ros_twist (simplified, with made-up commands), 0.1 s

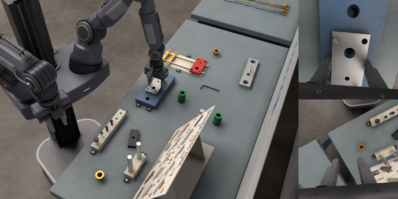R 459 -196 349, 0 0 -100, 2 100 0, 35. L 311 385 44, 0 0 -100, -94 -35 0, 60. Base. Camera 1139 -385 1165, -51 44 -74, 66 75 0

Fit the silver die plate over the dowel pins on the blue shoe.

right_twist: {linear: {x: 0.000, y: 0.000, z: 0.000}, angular: {x: 0.00, y: 0.00, z: 0.00}}
right_gripper: {position: 0.035}
left_twist: {linear: {x: -0.001, y: -0.002, z: -0.013}, angular: {x: -0.01, y: 0.02, z: 0.00}}
left_gripper: {position: 0.070}
cmd_vel: {linear: {x: 0.000, y: 0.000}, angular: {z: 0.00}}
